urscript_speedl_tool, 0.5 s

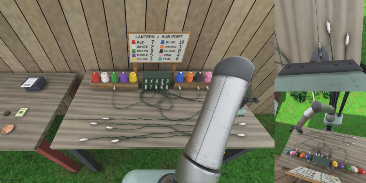R 593 658 424, 25 97 0, 1 0 -100, 11. Base. Head 0 46. Camera 704, 0 72 70, 100 0 0

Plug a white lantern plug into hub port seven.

speedl(in_tool([-0.152, -0.093, -0.150, 0.13, 0.01, -0.54]), a=5)
rq_move(254)
set_base([0.000, 0.000, 0.000])
set_head([0.00, 0.00])
